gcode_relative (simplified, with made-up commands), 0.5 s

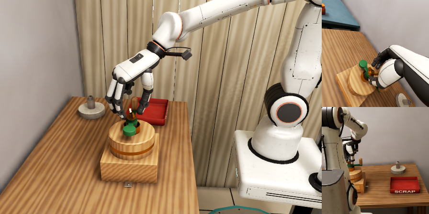R 547 99 218, 6 6 -100, 79 60 9, 42, tips 21 35 177, 34 97 178, 9 98 178, -14 57 94, -30 55 85. Base. Camera 348 844 641, 12 -87 -47, -99 -16 4

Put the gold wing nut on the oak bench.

G91 G1 X-2.7 Y0.1 Z-0.5 A0.0 B0.0 C0.0 S22.0
M100 (thumb) 1.2 9.2 -2.0
M100 (index) 0.0 -5.6 -1.9
M100 (middle) 0.0 -6.2 -1.9
M100 (ring) 0.1 0.0 -2.0
M100 (little) -0.5 -0.1 -2.1
